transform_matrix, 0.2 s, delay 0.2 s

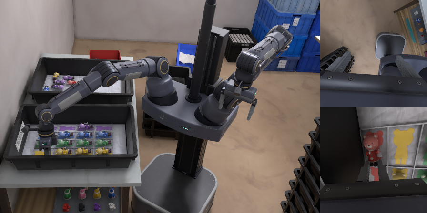R 685 -367 34, 19 15 -97, -78 -58 -24, 18. L 301 301 375, 0 0 -100, 0 -100 0, 110. Base. Camera 1458 531 1184, -73 -35 -59, -50 86 9
right matrix: 0.600 -0.778 0.187 0.685 -0.800 -0.582 0.146 -0.367 -0.005 -0.237 -0.971 0.034; gripper: 0.018
left matrix: 1.000 0.000 -0.002 0.301 0.000 -1.000 0.000 0.301 -0.002 0.000 -1.000 0.375; gripper: 0.110
base: 0.000 0.000 0.000

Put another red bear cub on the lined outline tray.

right matrix: 0.600 -0.778 0.186 0.685 -0.800 -0.582 0.147 -0.367 -0.006 -0.237 -0.972 0.030; gripper: 0.029
left matrix: 1.000 0.000 -0.001 0.301 0.000 -1.000 0.000 0.301 -0.001 0.000 -1.000 0.375
